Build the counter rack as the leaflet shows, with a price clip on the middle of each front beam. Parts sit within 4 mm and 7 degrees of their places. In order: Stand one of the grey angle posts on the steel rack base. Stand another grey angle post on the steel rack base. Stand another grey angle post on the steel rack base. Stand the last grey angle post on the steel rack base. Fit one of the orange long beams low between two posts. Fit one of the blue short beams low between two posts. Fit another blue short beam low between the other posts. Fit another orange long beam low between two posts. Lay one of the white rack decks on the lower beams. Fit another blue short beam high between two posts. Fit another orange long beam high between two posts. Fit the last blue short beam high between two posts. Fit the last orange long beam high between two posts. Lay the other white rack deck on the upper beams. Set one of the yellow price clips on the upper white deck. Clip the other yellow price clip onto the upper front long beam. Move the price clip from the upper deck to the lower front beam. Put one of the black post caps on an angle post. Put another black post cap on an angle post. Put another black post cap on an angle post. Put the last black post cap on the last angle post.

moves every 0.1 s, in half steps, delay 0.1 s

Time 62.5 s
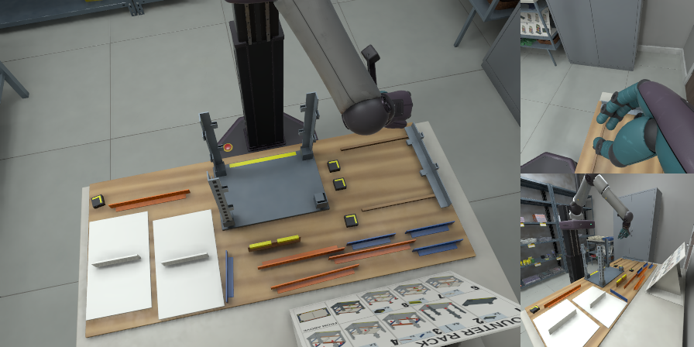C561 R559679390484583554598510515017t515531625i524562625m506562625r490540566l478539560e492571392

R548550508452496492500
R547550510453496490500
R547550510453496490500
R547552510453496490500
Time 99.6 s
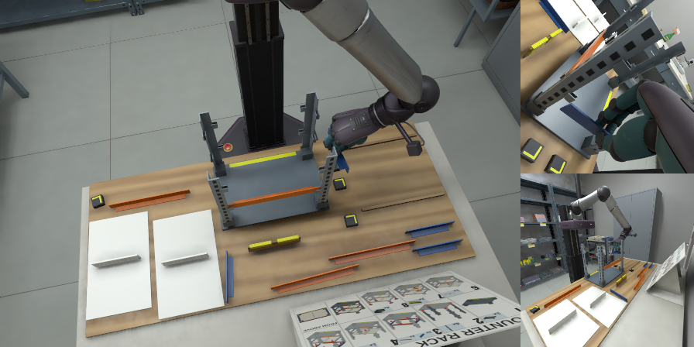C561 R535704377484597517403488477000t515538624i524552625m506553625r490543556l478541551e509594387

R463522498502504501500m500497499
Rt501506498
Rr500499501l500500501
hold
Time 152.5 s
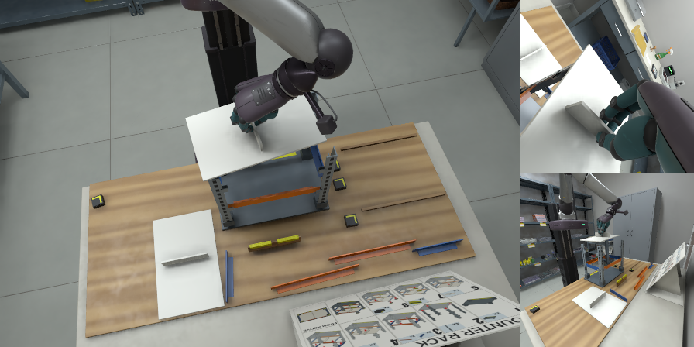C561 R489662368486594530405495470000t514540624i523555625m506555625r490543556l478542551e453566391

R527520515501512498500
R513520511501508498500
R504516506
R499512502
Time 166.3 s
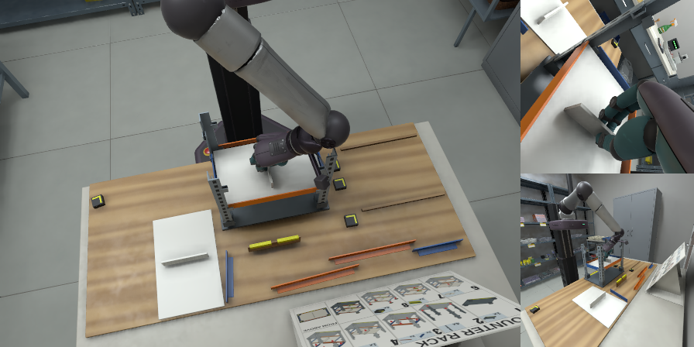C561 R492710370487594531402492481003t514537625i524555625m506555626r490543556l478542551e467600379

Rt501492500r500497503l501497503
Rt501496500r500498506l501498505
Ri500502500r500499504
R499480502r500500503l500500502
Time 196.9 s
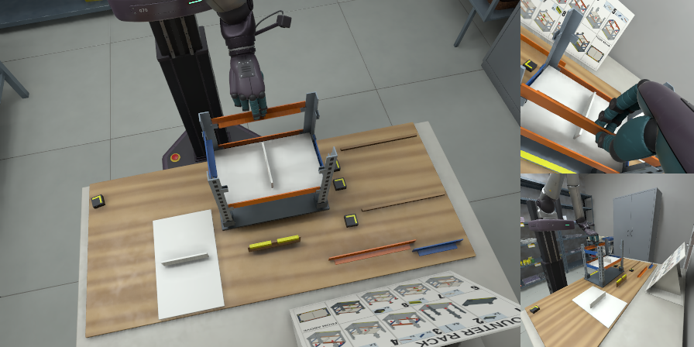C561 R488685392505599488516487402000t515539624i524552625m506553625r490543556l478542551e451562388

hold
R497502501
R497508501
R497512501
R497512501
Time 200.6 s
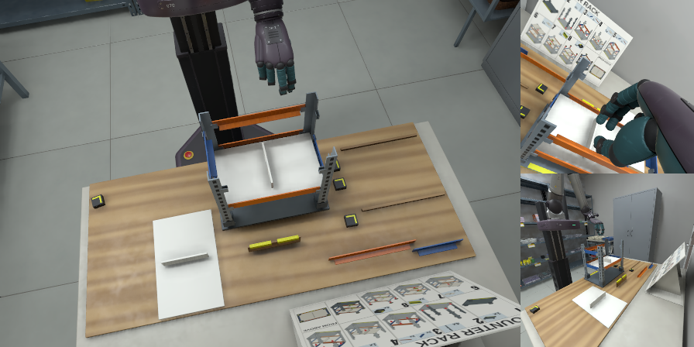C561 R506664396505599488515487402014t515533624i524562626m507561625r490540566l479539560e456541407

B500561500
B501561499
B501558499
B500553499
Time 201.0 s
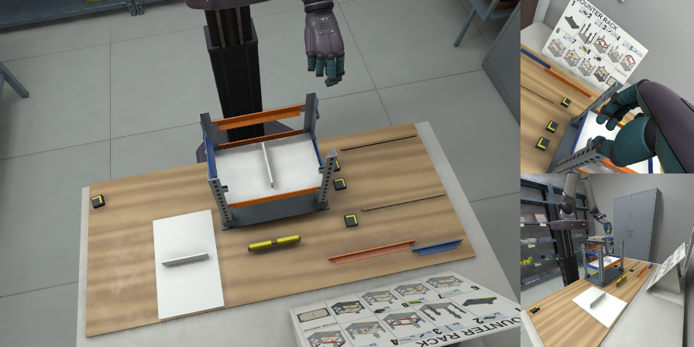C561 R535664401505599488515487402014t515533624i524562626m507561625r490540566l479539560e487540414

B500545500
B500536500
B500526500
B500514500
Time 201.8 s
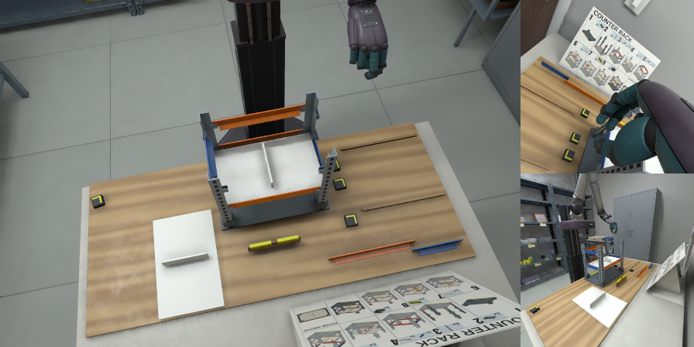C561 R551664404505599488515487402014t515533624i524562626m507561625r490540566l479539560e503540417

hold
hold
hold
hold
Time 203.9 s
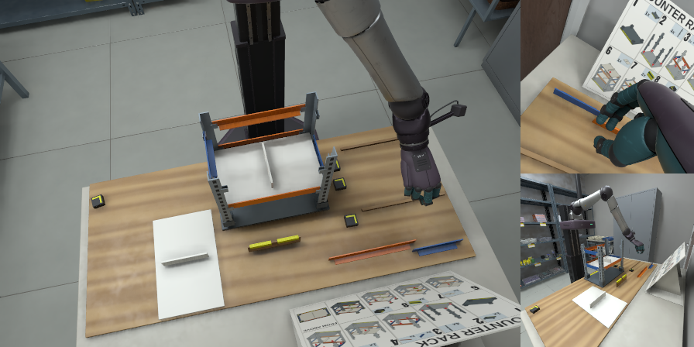C561 R587714349516599496518493402014t515533624i524562626m507561625r490540566l479539560e519594390

R554578408503498492500
R549570417e546622526
R544556431502500494500e537620529
R527534456e518584523
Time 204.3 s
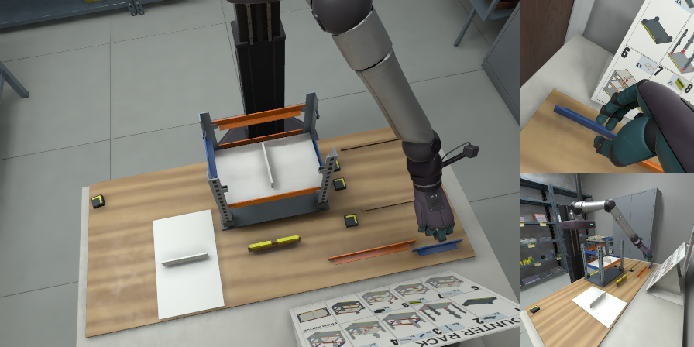C561 R596728333520598498519495402014t515533624i524562626m507561625r490540566l479539560e528614393

R513514479e512546515
hold
hold
hold
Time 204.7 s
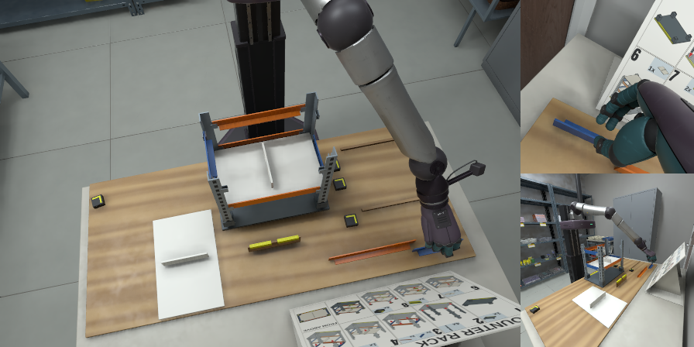C561 R600733327521598499519495402014t515533624i524562626m507561625r490540566l479539560e530624395

hold
hold
R497496503
hold
R497494503
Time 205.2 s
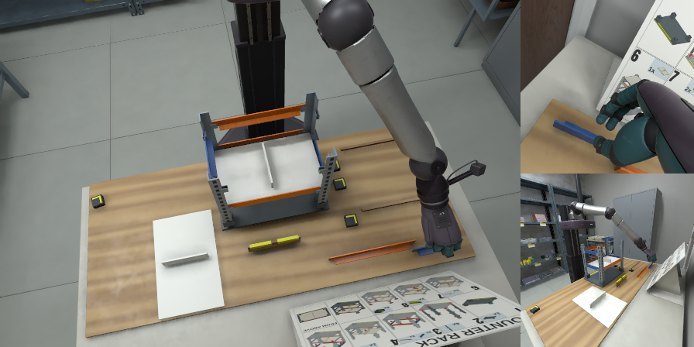C561 R600733327521598499518495402014t515533624i524562626m507561625r490540566l479539560e531624396

hold
hold
hold
R499520504498498499500
R501542503
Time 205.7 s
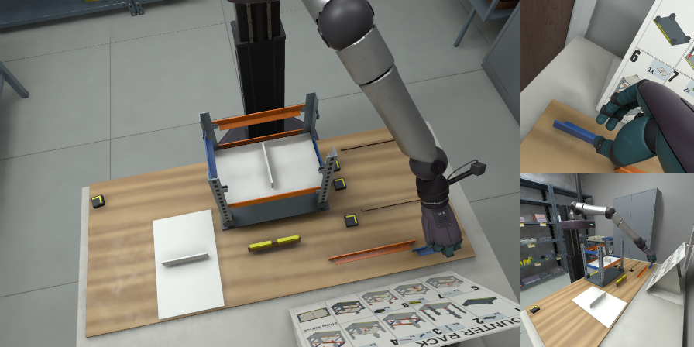C561 R600732327521598499518495402014t515533624i524562626m507561625r490540566l479539560e530624395

R501556504
R499550502
R497532503
R497514503
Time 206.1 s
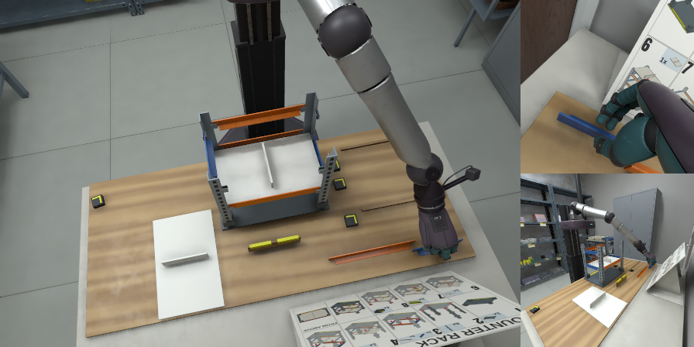C561 R601740327521598499519494402014t515533624i524562626m507561625r490540566l479539560e531634399

hold
hold
hold
Rt500504501i499494500m500496501
hold
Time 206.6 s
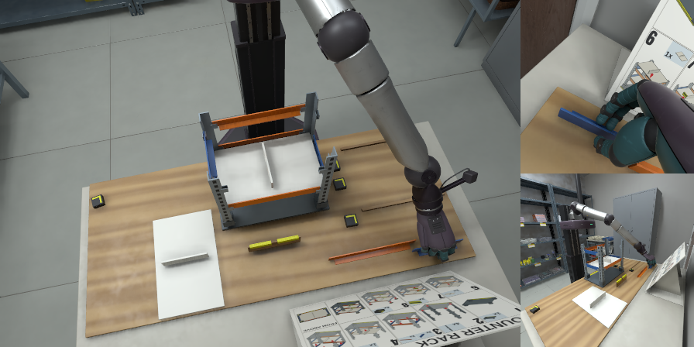C561 R601742327521598498519494402014t515533624i524561626m507561625r490540566l479539560e532636400

Rt500504500i500494500m500495500
Rt500506500i500494500m500494500
Rt500506500i500494500m500494500
Rt500504500m500495500
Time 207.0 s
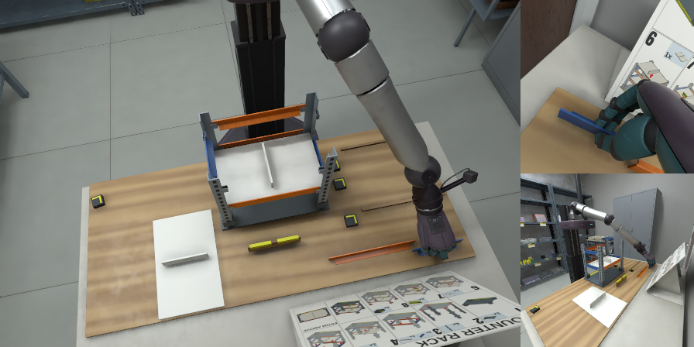C561 R601742327521598498519494402001t515538625i524554626m507554626r490540566l479539560e532636400

Rt500504498i499497498m499499499l500500499
Rt501509496i499496498m499498498r500500497l500500498
R497490503t501510496i499496498l501500497
R497468503t501510497i499494498m500497499r500500497
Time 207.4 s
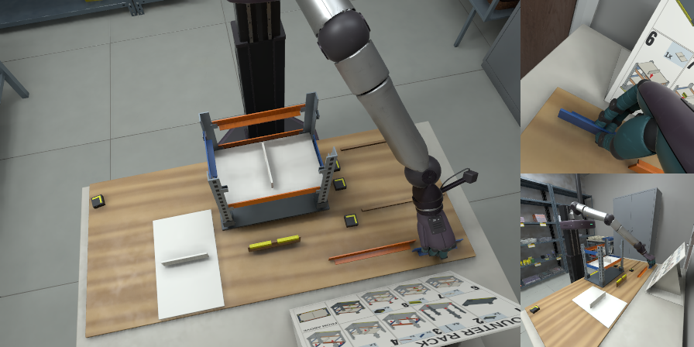C561 R601742327521598498519494402000t515539624i524553626m506554625r490540564l479539558e532636400

R497448501r500500497l501501497
R497438501m500496498r500500497
R495450503t501508497i499495498r500500497l500500498
Rt501507498i499496499r500500497l500500498
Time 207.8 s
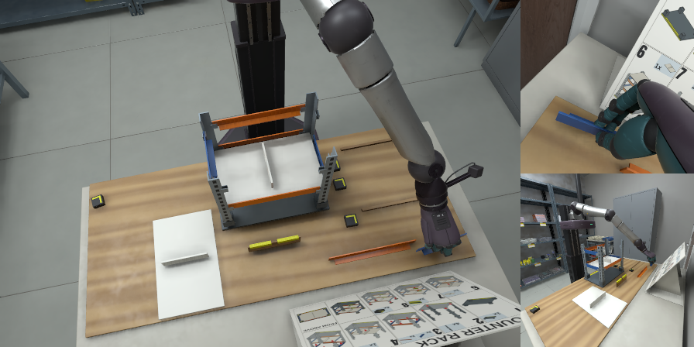C561 R601735327522598498519494402000t515539625i524552626m506554625r490540561l479540555e531628397

Rm500497499r500501498
Rl500501499
Rl500501499
hold
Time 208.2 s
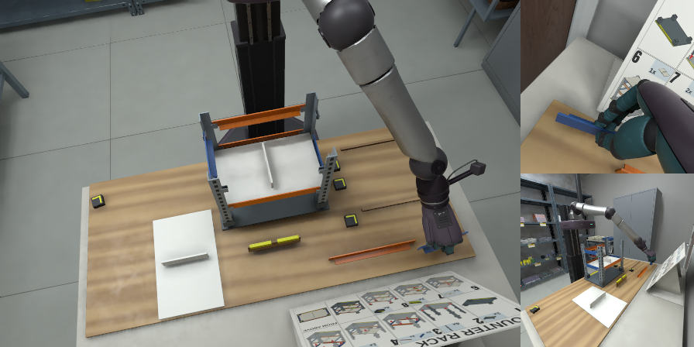C561 R601733327521598498519494402000t515539625i524552626m507554626r490541559l479540554e531624396

R487488513500506500500
R470474526500520500500
R453458539500532500500
R440448547500540500500
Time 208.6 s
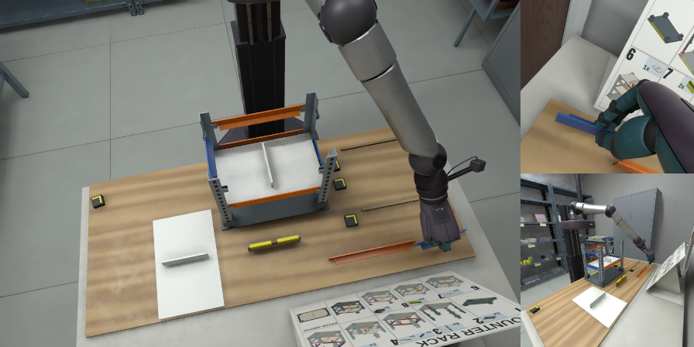C561 R597729330521598496510494401000t515539625i524552626m507554626r490541559l479540553e531616394

R434444554500544500500t502508497i498496498m499496498r500501499
R431442555500548500500t502509497i498495498l500501499
R433444556499548502500t502510497m499495498r499501498
R433444556499548502500l500501499
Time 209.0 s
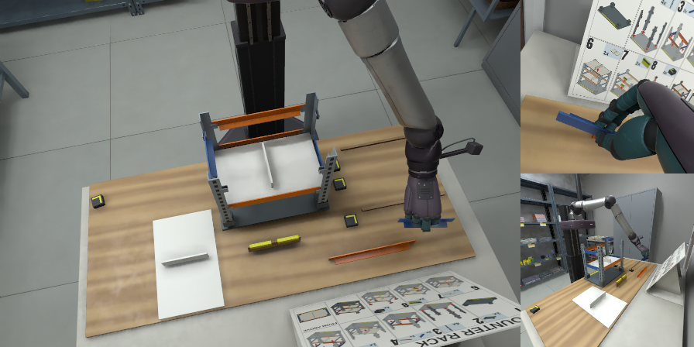C561 R587721338520597491486494401000t515539624i524552626m506554625r490542558l478541552e529605393

R433444556499548502500r500501498
R433444556500548500500r500501499l500500499
R433444556500548500500
R432444553501548503500
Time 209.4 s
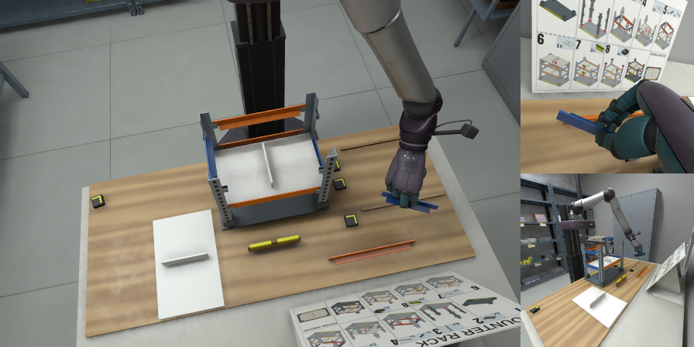C561 R575710348517597484456493411000t515539625i524552626m506553625r490543556l478542551e527590394

R432444553501548503500
R434444554501548503500
R433444556501548503500
R435444556501548503500
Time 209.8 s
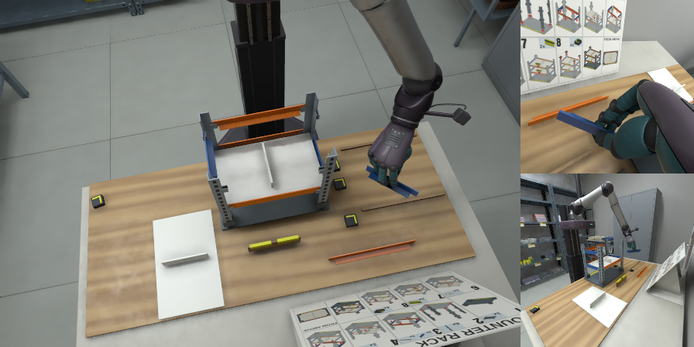C561 R564702355512597481435493425000t515539625i524552626m506553625r490543556l478541551e525583395

R433444556502548501500
R434444554502548501500
R434444554502548501500
R434444554501548503500
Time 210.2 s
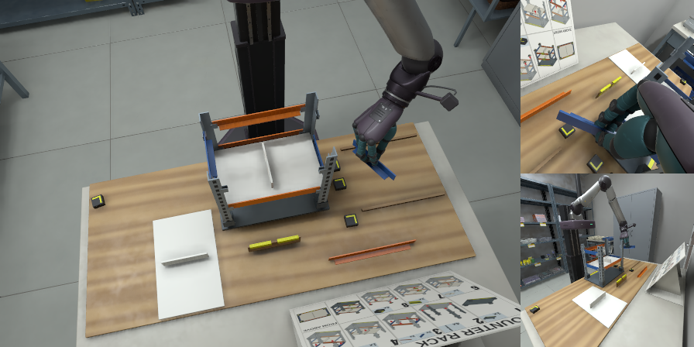C561 R552691366505597478414493449000t515539625i524552626m506553625r490543556l478541551e519573397

R434446554501548503500
R435446554501548503500
R434450552502546501500
R434456547502544501500
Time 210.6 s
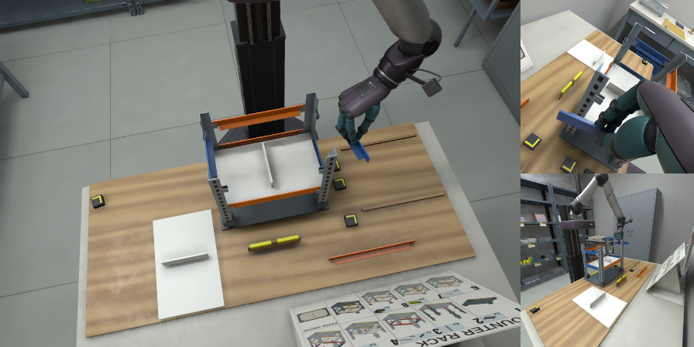C561 R542683373499597477404492472000t515539625i524552626m506553625r490543556l478541551e516567398

R434476535502534501500
R439504518502522501500
R454520506
R473518499t501507498i499496498m500497498
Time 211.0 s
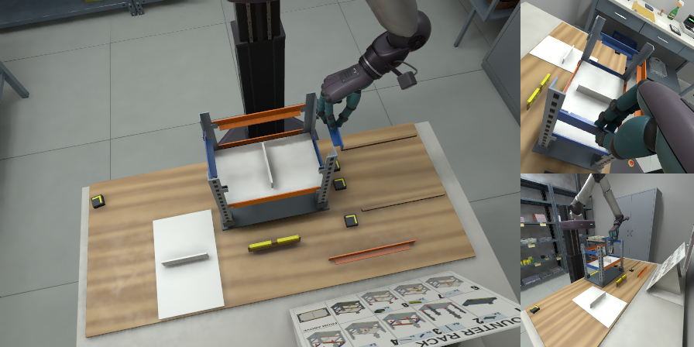C561 R531680379494597478401492490000t515539625i524552626m506553625r490543556l478541551e510562400

Rr500500501l501500501
Rr500499501
Rt501507498r500499502
hold
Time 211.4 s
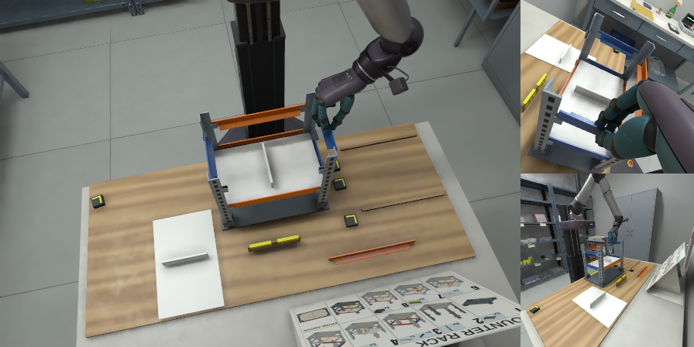C561 R529681378494598479401492491000t515539625i524552625m506554625r490542557l479541552e508563399

hold
hold
R497500501
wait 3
R494498500503502499500
R489498501504502499500
R487498500504504499500
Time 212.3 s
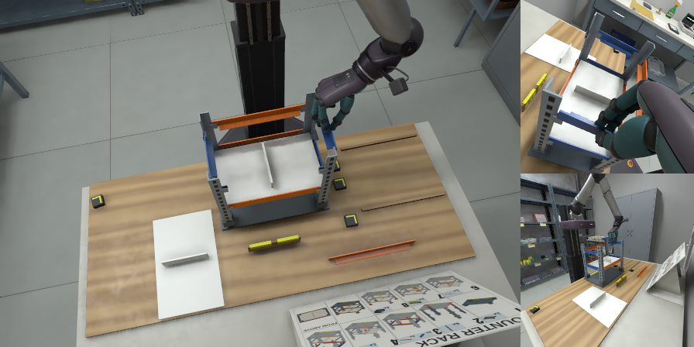C561 R529682378494598479401492491000t515539625i524552625m506554625r490542558l479541552e508563399

R489500501503504499500
R492500497
R495500496
R495498496500498500500
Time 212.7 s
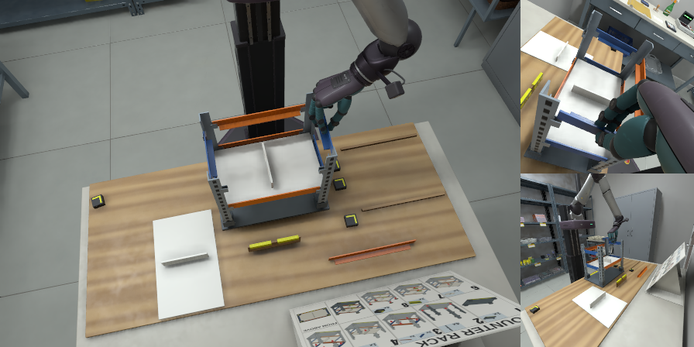C561 R527682378494598482401493493000t515539625i524552625m506554625r490542558l479541552e507563398

R495498496500494500500
R494500498500492500500
R494500500500492500500
R493502502500494500500
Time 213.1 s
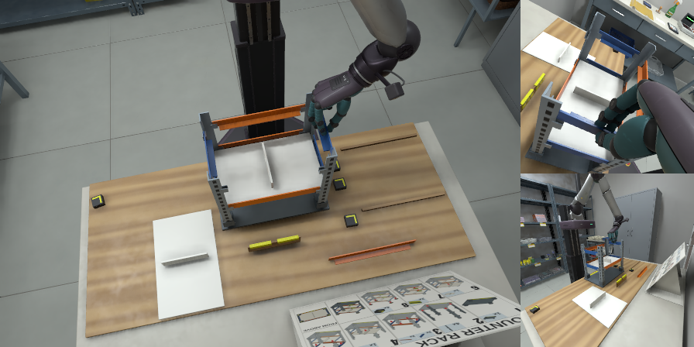C561 R527682377494598481401492490000t515539625i524552625m506554625r490542558l479541552e506563398

R495506503
R497512503
R497514503
R497510503
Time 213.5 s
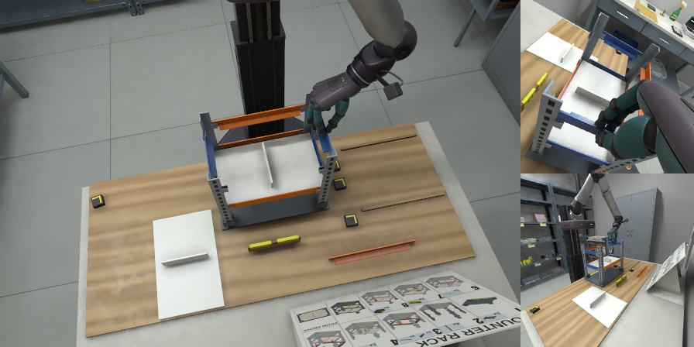C561 R526683377495598481401492488000t515539625i524552625m506554625r490542558l479541552e507564398

hold
hold
hold
R497504501
R497508501
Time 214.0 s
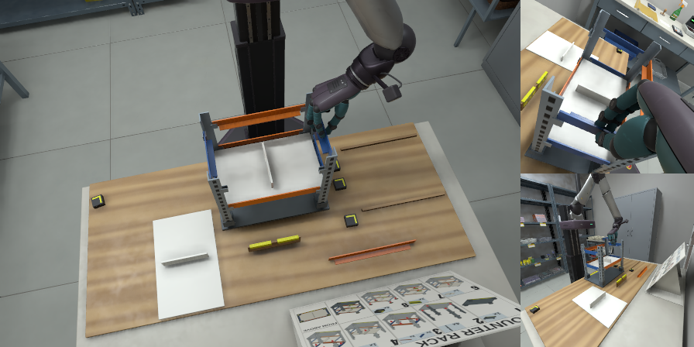C561 R526684377495598481401492488000t515539625i524552625m506554625r490542558l479541552e507564398

R497512501
R497512501
hold
hold
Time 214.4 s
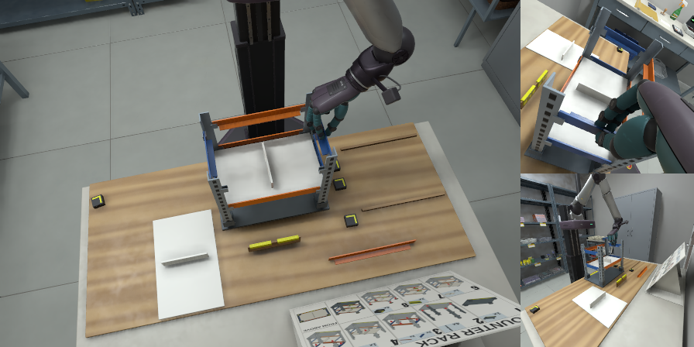C561 R526687377495598482401492488000t515539625i524552625m506554625r490542558l479541552e508566397

hold
Rt501505498i499497499l500500501
Rt500502500i500499500m500499500l500500501
Rt500499500i500501500m500501500l500500499
Rt500497500i500503500m500503500l500500499
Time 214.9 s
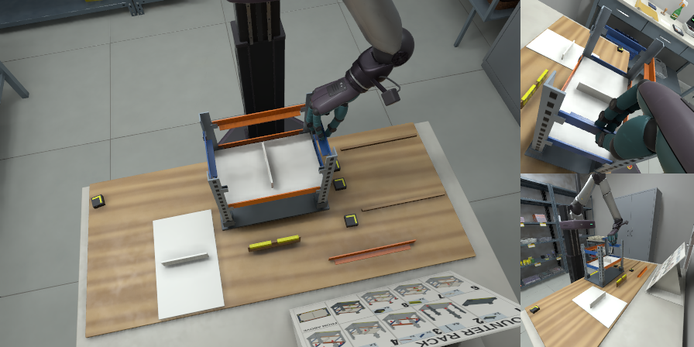C561 R526687377495598481401492488000t515538625i524553626m506554625r490542558l478541553e508566397

Rt500495500i500506500m500505500
Rt500493500i500508500m500507500r500500502l500500501
Rt500496500m500505500l501497503
Ri500503500r500497504l501497504
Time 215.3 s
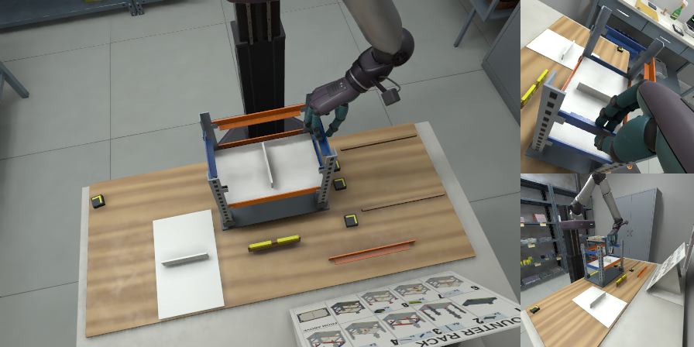C561 R526687377495598481401492488010t515534625i524558626m506559625r490542559l478541552e508566397

Rr500498504l500499503
Rl500500502
R499494502r500500502l500500502
R501466503500498500500r500500502
